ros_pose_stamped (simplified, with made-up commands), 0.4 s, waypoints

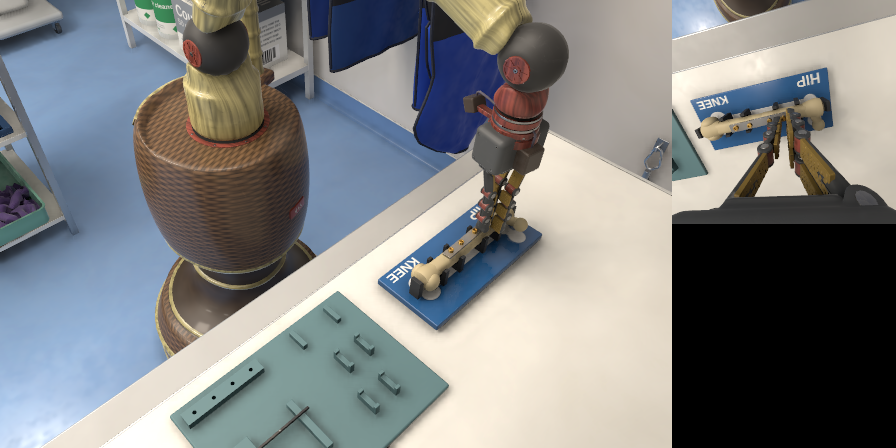R 653 -141 77, 0 0 -100, 48 88 0, 7. Base. Camera 757 -825 730, -34 61 -72, 88 48 0
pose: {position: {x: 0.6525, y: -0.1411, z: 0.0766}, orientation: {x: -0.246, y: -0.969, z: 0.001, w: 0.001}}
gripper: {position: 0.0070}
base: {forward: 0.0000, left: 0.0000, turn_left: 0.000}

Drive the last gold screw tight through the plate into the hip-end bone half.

pose: {position: {x: 0.6529, y: -0.1408, z: 0.0770}, orientation: {x: -0.246, y: -0.969, z: 0.001, w: 0.000}}
gripper: {position: 0.0220}
base: {forward: -0.0002, left: -0.0001, turn_left: 0.000}
